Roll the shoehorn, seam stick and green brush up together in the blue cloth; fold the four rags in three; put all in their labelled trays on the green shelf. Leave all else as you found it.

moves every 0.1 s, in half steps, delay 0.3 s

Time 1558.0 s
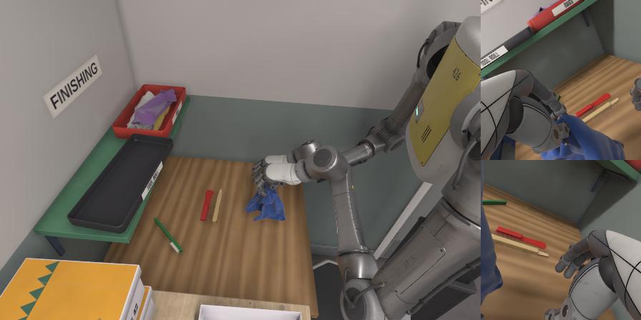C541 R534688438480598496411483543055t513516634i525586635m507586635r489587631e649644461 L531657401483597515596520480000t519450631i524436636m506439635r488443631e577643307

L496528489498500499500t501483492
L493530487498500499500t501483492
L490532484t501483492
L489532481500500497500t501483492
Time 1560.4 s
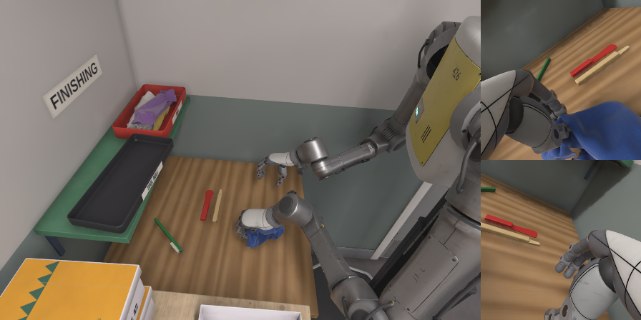C541 R538689442484599498413487548055t513516634i525586635m507586635r489587631e652644460 L518698388495599510598507480000t519450631i524436636m506439635r488442631e576639295

L491518495500498500500t501483492
Lt501483492
Lt501483492
Lt501483492
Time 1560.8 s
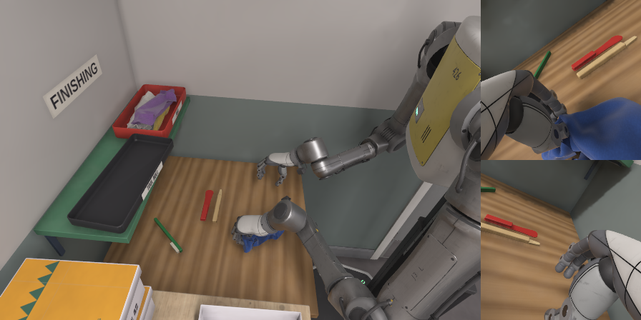C541 R538689442484599498413487548055t513516634i525586635m507586635r489587631e652644460 L515704386495599509598506482000t519450631i524436636m506439635r488443631e576639296

Ri500499500m500499500 Lt501483492
R503504487500496500500 Lt501483492
R505514471500488497500 Lt501483492
R507518459498482496500 Lt501483492
R507518459498480496500 Lt501483492
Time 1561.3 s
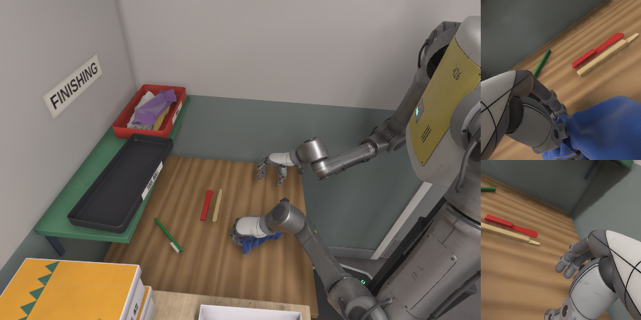C541 R538689442484599498413487548054t513516634i525586635m507586635r489587631e652644460 L514705386495599509598506482000t519450631i524436636m506439635r488442631e576640297

R507520459497480495500 Lt501483492
R508520458497480495500e487498513 Lt501483492
R508520458497480495500e486498512 Lt501483492
R508518458498480496500e485498509 Lt501483492
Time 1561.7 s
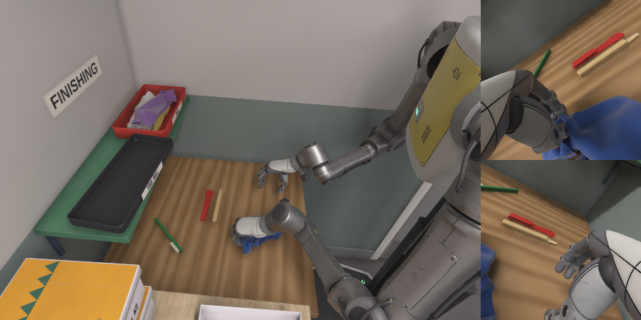C541 R540693434488599495407490536054t513515634i525585635m507585635r489587631e651644460 L514705386495599509598506482000t519450631i524436636m506439635r488442631e576640297

R506518457498480496500 Lt501483492
R508520458497482495500 Lt501483492
R506520457497482495500 Lt501483492
R505518458498480496500 Lt501483492
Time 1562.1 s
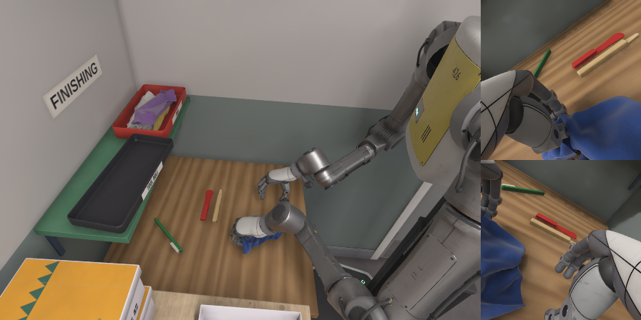C541 R541697426492599493403494524054t513515634i525585635m507585635r489587631e649644462 L514705386495599509598506482000t519450631i524436636m506439635r488442631e576640297

R505512471497486498500 Lt501483492
Lt501483492
Lt501483492
R503498500500500500500 Lt501483492
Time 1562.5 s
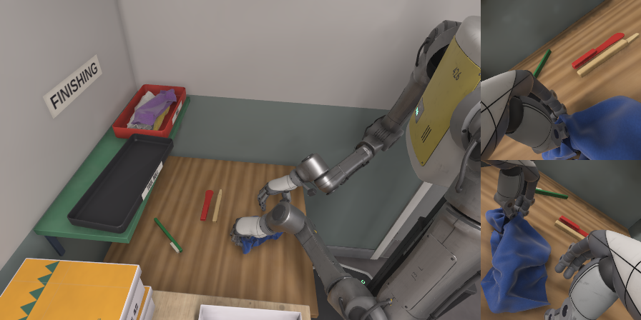C541 R542702416497600491400498509054t513515634i525585635m507585635r489587631e645644462 L514705386495599509598506482000t519450631i524436636m506439635r488443631e576640297

Rt500501500m500499500r500499500 Lt501483492
R501506498t500503500i500498500 Lt501483492
R501514498503500500500t500501500i500499500 Lt501483492
R502520497r500499500 Lt501483492
R504522495 Lt501483492
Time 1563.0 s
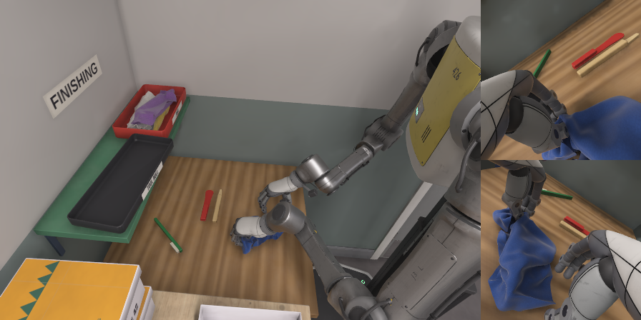C541 R543702415497599490400498508054t513516634i525585635m507585635r489587631e645644463 L514705386495599509598506482000t519450631i524436636m506439635r488442631e576640297

R505524497502500501500 Lt501483492
R505522497503500500500 Lt501483492
R504522495503500500500 Lt501483492
R504522495e495502493 Lt501483492
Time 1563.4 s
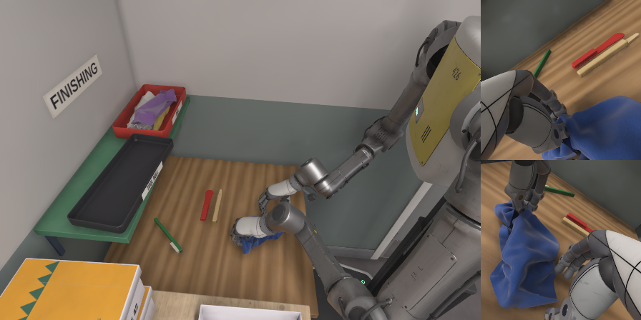C541 R543706415498600491400498508052t513517634i525584635m507584635r489585631e645644461 L514705386495599509598506482000t519450631i524436636m506439635r488442631e576640297

R502516497502500501500e497502498 Lt501483492
Lt501483492
Lt501483492
Rt500501500m500501500 Lt501483492
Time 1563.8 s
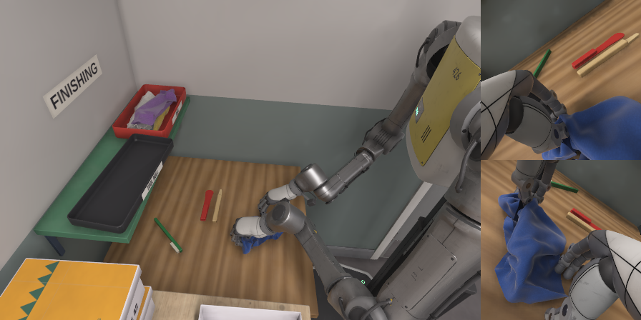C541 R543711414498600493400499508052t513517634i525584635m507584635r489585631e645645458 L514705386495599509598506482000t519450631i524436636m506439635r488442631e576640297

Rm500500501r500499500 Lt501483492
Rt501504500i500497500m500497500r500496500 Lt501483492
Rt500508500i500496500m500498500r500494500 Lt501483492
R503502500500500503500t501518498i499490499m500495499r500494500 Lt501483492
Rt502528493i499485497m500492498r500496500 Lt501483492
R503502500500500503500t502527493i499485497m500490498r500496500 Lt501483492
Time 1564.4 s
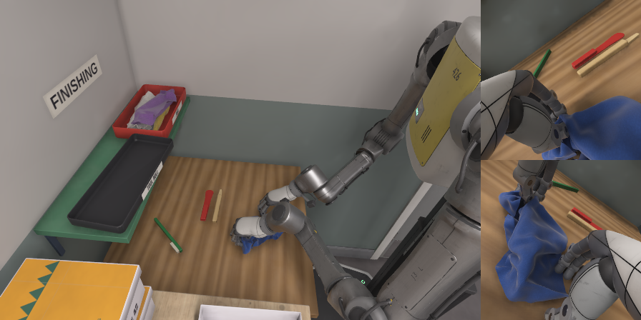C541 R543712414497600493400498508050t513517634i525584635m507583635r489584632e644645458 L514705386495599509598506482000t519450631i524436636m506439635r488442631e576640297

R503500500500500503500t501518494i499488497m500491498r500494500 Lt501483492
Rt499509497i499492498m500492499r500493500 Lt501483492
R502498501500500503500t499506499i500494499m500493500r500493500 Lt501483492
R502498501t499506499i500493499r500495500 Lt501483492
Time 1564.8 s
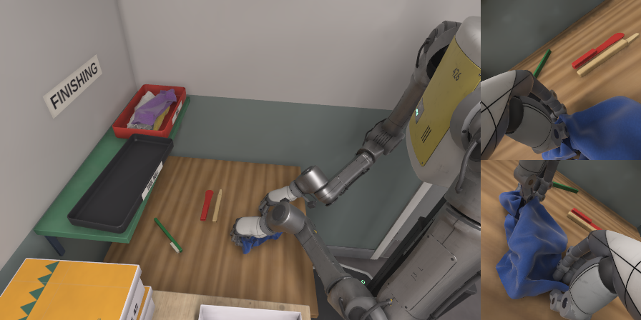C541 R543712414496600493400497508012t518543629i524568633m507575633r489577632e645645458 L514705386495599509598506482000t519450631i524436636m506439635r488442631e576640297

R503498500500500503500t499507498i500492498m500496500r500495500 Lt501483492
R503498500500500503500t499509497i499490497m500495499r500495500 Lt501483492
R503498500500500503500t500510496i499490497m500495499r500495500 Lt501483492
R502500501500500503500t500510496i499489497m500496499 Lt501483492
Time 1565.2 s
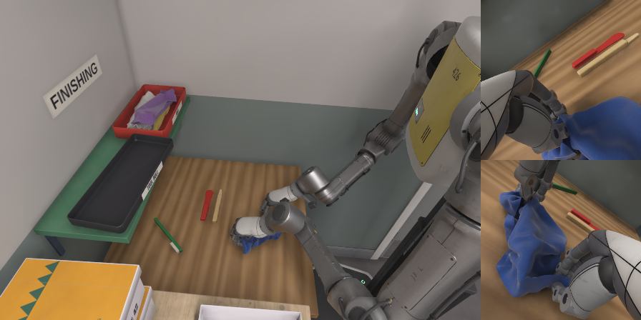C541 R543712414495600494400495508000t519549628i524564633m507566633r489569632e646645458 L514705386495599509598506482000t519450631i524436636m506439635r488442631e576640297

R502500501499500504500t500511495i498488496m500496499r500497500 Lt501483492
Rt500512495i498488496 Lt501483492
R503498500500500503500t500512495i498488496m499496499r500498500 Lt501483492
Rt500513495i499487496m499495499r500498500 Lt501483492
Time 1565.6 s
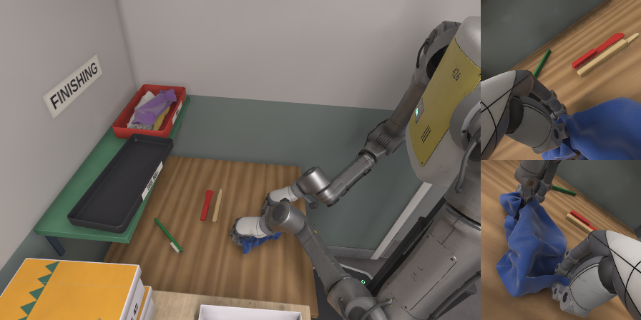C541 R543712414493600494401493508000t519549629i525563634m507562633r489563632e647645457 L514705386495599509598506482000t519450631i524436636m506439635r488442631e576640297

Rt500513495 Lt501483492
Rt501514494i498486495m500495499r500498500 Lt501483492
Rt501515493i497486494m500495498r500498500 Lt501483492
Rt501515493i497485494m500494498r500498500 Lt501483492
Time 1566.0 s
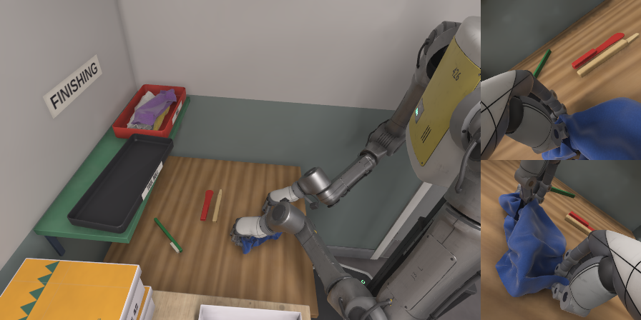C541 R543712414491599494401491508000t519549629i524562634m506561633r489561632e648645457 L514705386495599509598506482000t519450631i524436636m506439635r488442631e576640297

Rt501516493 Lt501483492
Rt501516493 Lt501483492
Rt501516493 Lt501483492
Rt501516493r500499500 Lt501483492
Rt501516493 Lt501483492
Rt501516493i498484494 Lt501483492
Rt501516493 Lt501483492
Rt501516492m500493497 Lt501483492
Rt501517492r500499500 Lt501483492
Rt501517492 Lt501483492
Rt501517492 Lt501483492
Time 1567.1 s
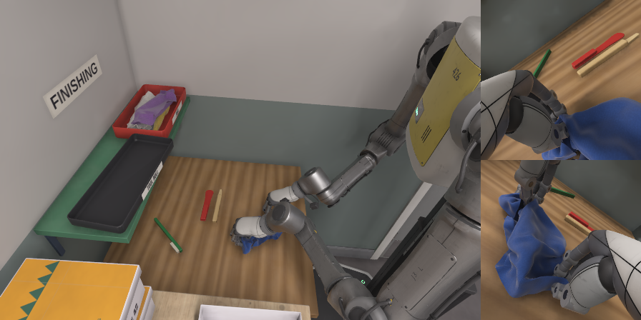C541 R543712414491599494401491508000t519550631i525562635m506560634r489557632e648645457 L514705386495599509598506482000t519450631i524436636m506439635r488442631e576640297

R502494501500504500500t501517492 L500496500t501483492
R505488504500506500500t501517492 L500494500t501483492
R503484505499506502500t501517492 L502492501t501483492
R504484508499506502500t501517492 L503492500t501483492
R505484509500506500500t501517492 Lt501483492
R506486512500506500500t501517492 L502494501t501483492
R504486514500508500500t501517492 L502492501t501483492
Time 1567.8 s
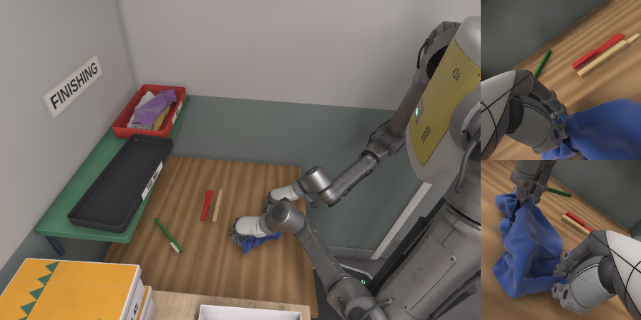C541 R543710415490599494401491511000t519549631i526562635m506560634r489556632e649645456 L514704386495599509598506482000t519450631i524436636m506439635r488443631e576640297

R504486514499510502500t501517492 L502492501t501483492
R506486515499512502500t501517492 L501494498t501483492
R506486518499512502500t501517492 L501494498t501483492
R507486521500512500500t501517492 L501494498t501483492
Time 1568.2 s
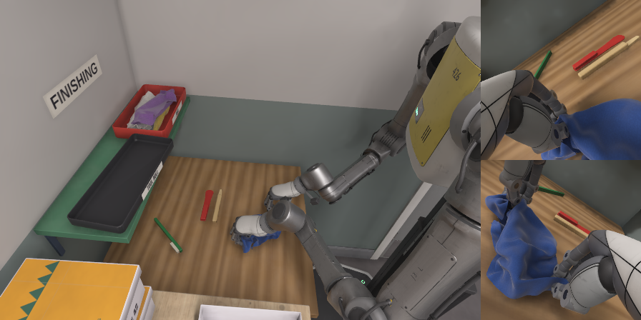C541 R544707417490599494402491516000t519549631i526562635m506560634r489556632e651645456 L514703386495599509598506482000t519450631i524436636m506439635r488443631e575640296

R507486523500512500500t501517492e509498505 L503492500t501483492
R507486523499510502500t501517492 L502492501t501483492
R509488527499510502500t501517492 L502494501t501483492
R509488530500512500500t501517492 L502494501t501483492
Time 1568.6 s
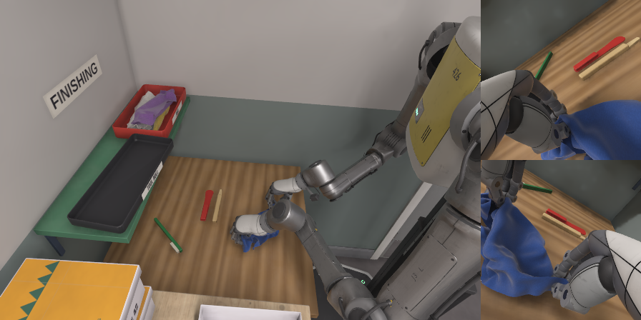C541 R545705420489599494403490523000t519549631i526562635m506560634r489556632e654645455 L514702386495599509598506482000t519450631i524436636m506439635r488443631e575639296

R509488530500512500500t501517492 L503492500t501483492
R509488530499510502500t501517492 L501492498t501483492
R508490532500510503500t501517492 L501494498t501483492
R507492521t501517492 Lt501483492
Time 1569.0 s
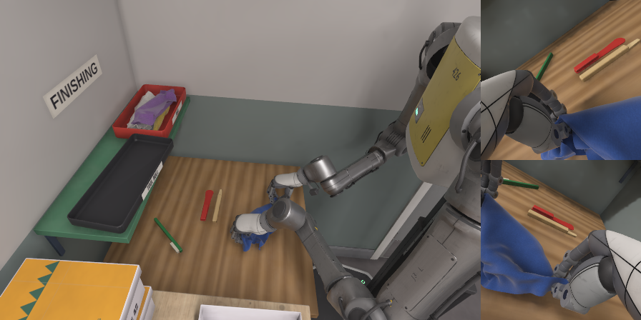C541 R546702427488599494406490532000t519549631i526562635m506560634r489556632e657645456 L514701386495599509598506482000t519450631i524436636m506439635r488443631e575639296

R504496508t501517492 Lt501483492
Rt501517492 Lt501483492
Rt501517492i496484494 Lt501483492
Rt501517492 Lt501483492
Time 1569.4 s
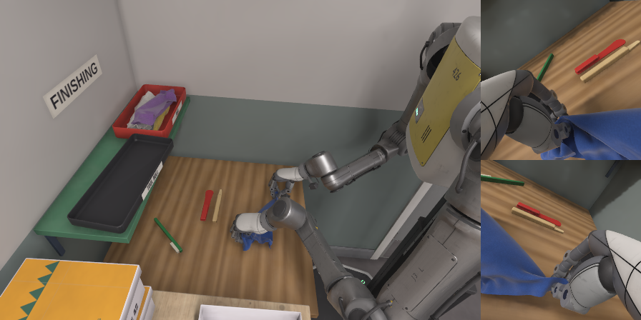C541 R548700432486599494408489538000t519550631i526562635m506560634r489556632e660644457 L514700386495599509598506482000t519450631i524436636m506439635r488443631e575639296

Rt501517492m500493497 Lt501483492
Rt501518492i498483493 Lt501483492
Rt501518492m500493497 Lt501483492
Rt501518492r500499500 Lt501483492
Rt501518491 Lt501483492
Rt501518491m500492496 Lt501483492
Rt501518491 Lt501483492
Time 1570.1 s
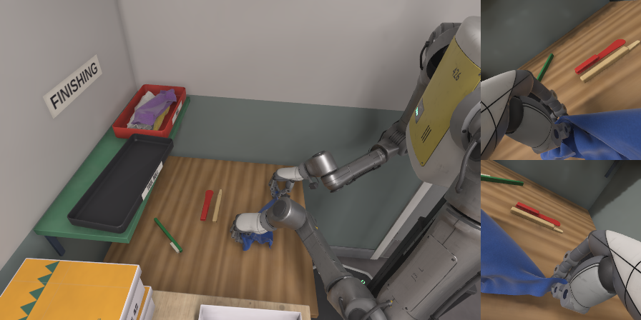C541 R548700433486599495408489538000t519549631i526561636m506560635r489556632e660644457 L514700386495599509598506482000t519450631i524436636m506439635r488443631e575639296

Rt501518491 Lt501483492
Rt501518491 Lt501483492
Rt501518491 Lt501483492
Rt501518491 Lt501483492
Rt501518491 Lt501483492
Rt501518491 Lt501483492
Rt501518491 Lt501483492
Rt501518491 Lt501483492
Rt501518491 Lt501483492
Rt501518491 Lt501483492
Rt501518491 Lt501483492
Rt501518491 Lt501483492
Rt501518491 Lt501483492
Rt501518491 Lt501483492
Rt501518491 Lt501483492
Rt501518491 Lt501483492
Rt501518491 Lt501483492
Rt501518491 Lt501483492
Rt501518491 Lt501483492
Rt501518491 Lt501483492
Rt501518491 Lt501483492
Rt501518491 Lt501483492
Rt501518491 Lt501483492
Rt501518491 Lt501483492
Rt501518491 Lt501483492
Rt501518491 Lt501483492
Rt501518491 Lt501483492
Rt501518491 Lt501483492
Rt501518491 Lt501483492
Rt501518491 Lt501483492
Rt501518491 Lt501483492
Rt501518491 Lt501483492
Rt501518491 Lt501483492
Rt501518491 Lt501483492
Rt501518491 Lt501483492
Rt501518491 Lt501483492
Rt501518491 Lt501483492
Rt501518491 Lt501483492
Rt501518491 Lt501483492
Rt501518491 Lt501483492
Rt501518491 Lt501483492
Rt501518491 Lt501483492
Rt501518491 Lt501483492
Rt501518491 Lt501483492
Rt501518491 Lt501483492
Rt501518491 Lt501483492
Rt501518491 Lt501483492
Rt501518491 Lt501483492
Rt501518491 Lt501483492
Rt501518491 Lt501483492
Rt501518491 Lt501483492
Rt501518491 Lt501483492
Rt501518491 Lt501483492
Rt501518491 Lt501483492
R503500500t501518491 L502502501t501483492
R503510500t501518491 L503514500t501483492
R503518500t501518491 L504524501t501483492
R500522500t501518491 L504528501t501483492e500502510
R500522500t501518491 L504524501t501483492e498500509
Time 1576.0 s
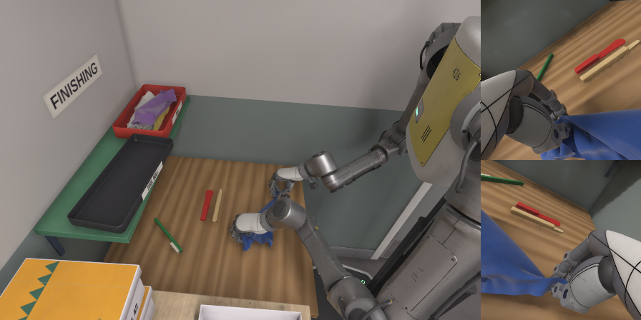C541 R548700432486599495408489538000t519549631i526561636m507560635r489555632e660644457 L514701386495599509598506482000t519450631i524436636m506439635r488442631e575639296

R501522498t501518491e493500499 L502518501499500502500t501483492
R503520500t501518491e494502501 L503512500t501484493i498517494
R503512500t501518491e496502499 Lt499495498i499509497m500500499r500494501
Rt501518491 Lt497514502i500495499m500489500r500487500
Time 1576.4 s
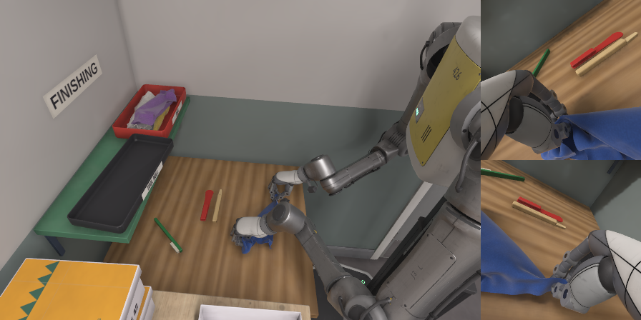C541 R547705433486599495408489538000t519549631i526561636m507560635r489555632e659644456 L514706386495599509598506482000t519450631i524436636m506439635r488443631e576640297

Rt501518491 Lt495526503i500486500m500483501r500484500
Rt501518491 Lt495527503i501484500m500485501r500489499
Rt501518491 Lt497516501i501490500r500490500
Rt501518491 Lt499505500i500497500
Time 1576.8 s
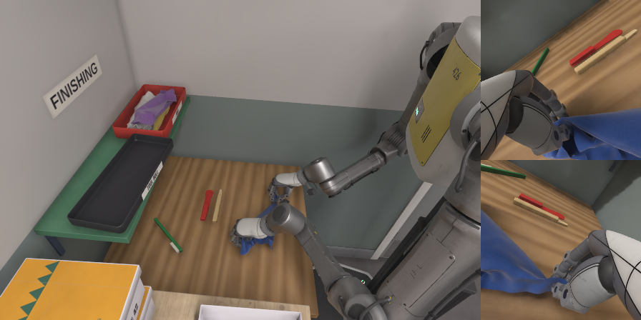C541 R548708432486599495408489538000t519549631i526561636m507560635r489555632e659645455 L515708386495599509598507482000t518453631i524436635m506436634r488436632e576640298

Rt501518491
Rt501518491
Rt501518491
Rt501518491
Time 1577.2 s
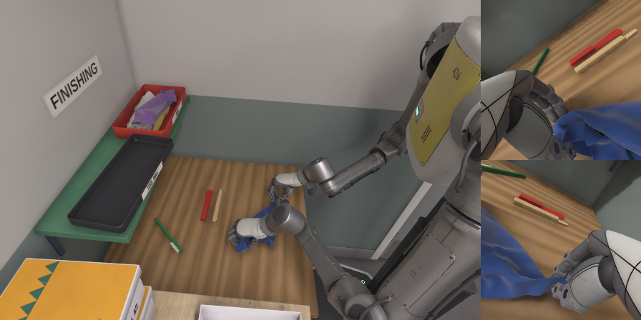C541 R548708432486599495408489538000t519549631i526561636m507560635r489555632e659645455 L515708386495599509598507482041t514478634i525421635m506421635r488422631e576640298

Rt501518491
Rt501518491 L500496500t500502500i500498500m500498500r500498500
Rt501518491 L501488498t499504500i500495500m500495500r500495500
Rt501518491 L502474494
Rt501518491 L503460492
Rt501518491 L503452490
Rt501518491 L504454488
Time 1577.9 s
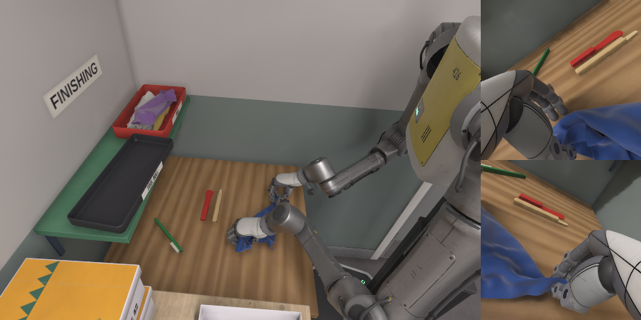C541 R548708432486599495408489538000t519549631i526561636m507560635r489555632e659645455 L514707386495599509598507482045t514479634i525419635m506419635r488418632e576640298

Rt501518491 L506458487t500502500i500499500m500499500r500498500e490490480
Rt501518491 L508466486t500503500i500498500m500498500r500497500
Rt501518491 L514474486500500497500
Rt501518491 L524478483
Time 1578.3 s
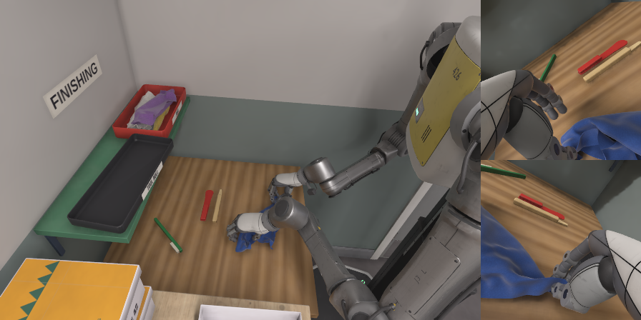C541 R548708432486599495408489538000t519549631i526561636m507560635r489555632e659644455 L515697384495599509598507482049t513482634i525416635m506416635r488416632e576639294

Rt501518491 L532480482501500498500
Rt501518491 L540480481501500498500
Rt501518491 L549482477
Rt501518491 L555484475500500497500e529494470
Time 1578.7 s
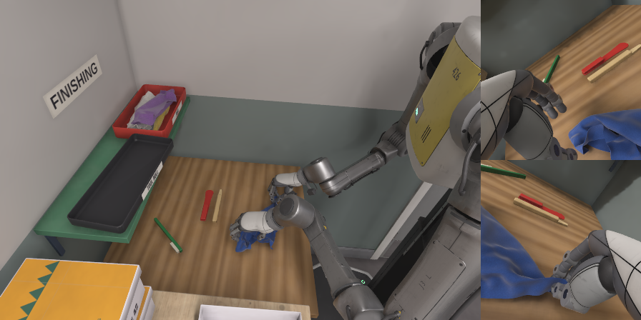C541 R548708432486599495408489538000t519549631i526561636m507560635r489555632e659644455 L518692381496600509598506482054t513484634i525414635m506414635r488413631e576637289

Rt501518491 L561486474e533492468
Rt501518491 L568488472e542494467
Rt501518491 L574490471501500498500e550494466
Rt501518491 L578492469e554492464
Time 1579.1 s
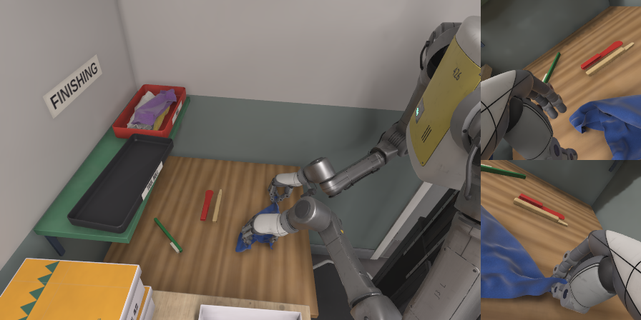C541 R548708432486599495408489538000t519549631i526561636m507560635r489555632e659644455 L529688376497600510598504482054t513484634i525414635m506414635r488413631e583637284

Rt501518491 L574494471500500497500e550488468
Rt501518491 L546498483
Rt501518491
Rt501518491
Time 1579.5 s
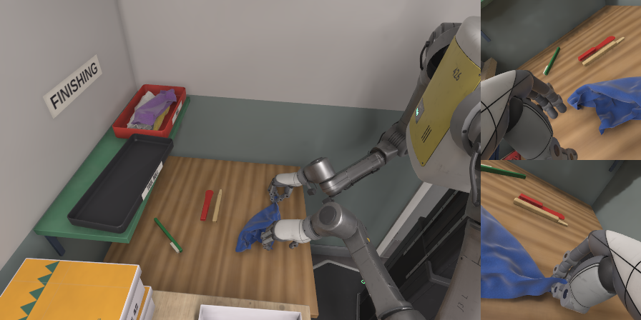C541 R548708432486599495408489538000t519549631i526561636m507560635r489555632e659645456 L544686370498599510598504482054t513484634i525414635m506414635r488413631e593635276

Rt501518491
Rt501518491
Rt501518491
Rt501518491
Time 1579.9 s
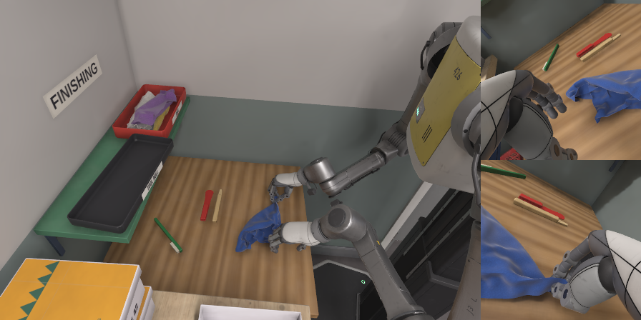C541 R547708432486599495408489538000t519549631i526561636m507560635r489555632e659644455 L547686368499600510598503482054t513484634i525414635m506414635r488413631e597634274

Rt501518491
Rt501518491
Rt501518491
Rt501518491
Rt501518491
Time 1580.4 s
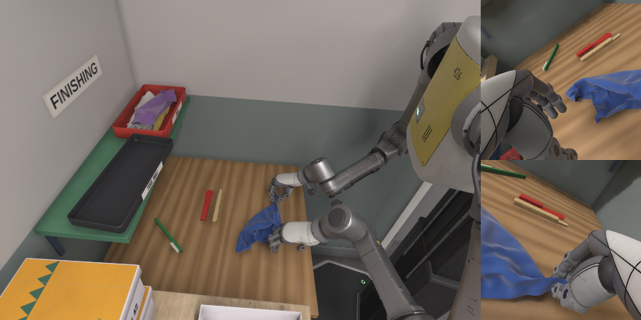C541 R548708432486599495408489538000t519549631i526561636m507560635r489555632e659644455 L547686368499600510598503482054t513484634i525414635m506414635r488413631e597634274

Rt501518491
Rt501518491
Rt501518491
Rt501518491
Rt501518491
Rt501518491
Rt501518491
Rt501518491
Rt501518491
Rt501518491
Rt501518491
Rt501518491
Rt501518491
Rt501518491
Rt501518491
Rt501518491 L500500503t500498500i500501500m500501500r500502500
Rt501518491 L493512522t500497500r500504500
Rt501518491 L484528543t501488499i500506500m500503500
Rt501518491 L478536554497498500500t500498500i500502500
Rt501518491 L477534555t500493499i500505499m500503499
Rt501518491 L480532551t499504500i500499500m500501500
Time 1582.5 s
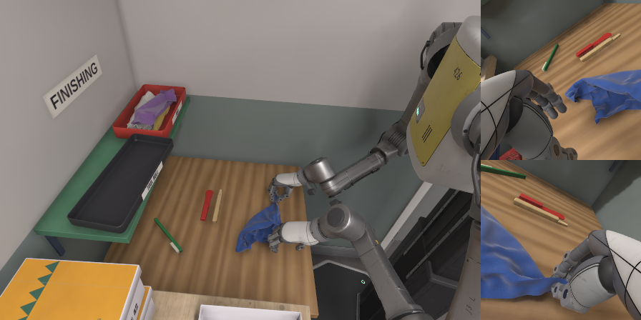C541 R548708432486599495408489538000t519549631i526561636m507560635r489555632e659644455 L547687370499600510598503482052t513483634i525415635m506415635r488415632e596635276

Rt501518491 L482530545500498500500e480518548
Rt501518491 L486528537e481514544
Rt501518491 L488528531498498499500e486510537
Rt501518491 L493526522498498499500e492508529
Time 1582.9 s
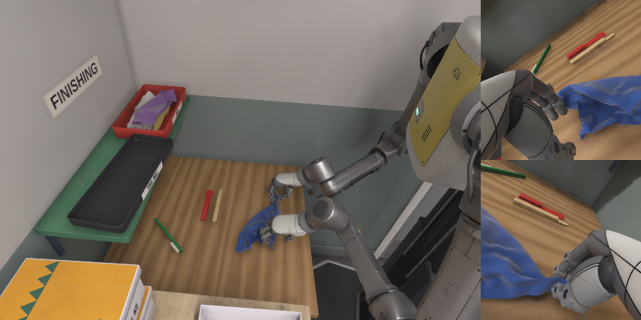C541 R547708433486599495408489538000t519549631i526561636m507560635r489555632e659644455 L542694380499600508599502483042t514476633i525420635m506418635r488417632e593640288

Rt501518491 L496526515e495506522
Rt501518491 L499524504499498502500e500504513
Rt501518491 L500522500
Rt501518491 L503522500
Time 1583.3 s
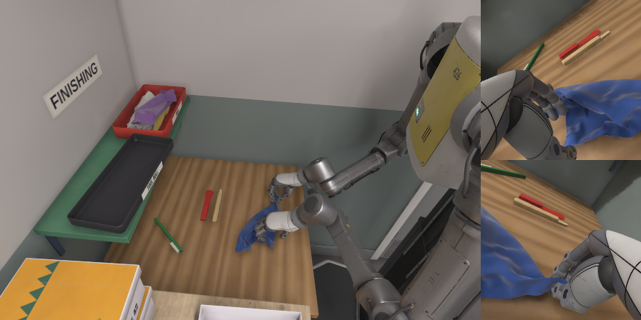C541 R548708432486599495408489538000t519549631i526561636m507560635r489555632e659645455 L539701388500600507599501485047t514480634i525417635m506418635r488417632e590643296

Rt501518491 L503520500
Rt501518491 L501520498
Rt501518491 L501518498
Rt501518491 L501518498
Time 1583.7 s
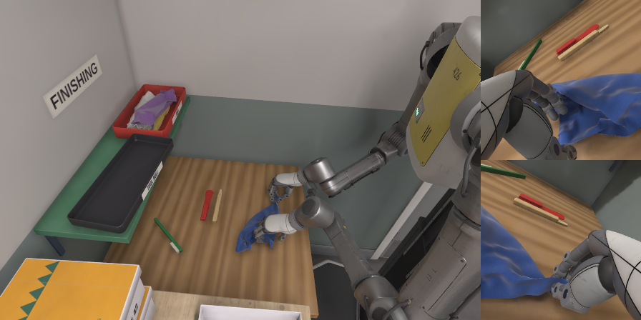C541 R548708432486599495408489538000t519549631i526561636m507559635r489555632e659645456 L538706389499600507599502486047t514481634i525417635m506418635r488417632e590643298

Rt501518491 L501516498
Rt501518491
Rt501518491 L503502500
Rt501518491
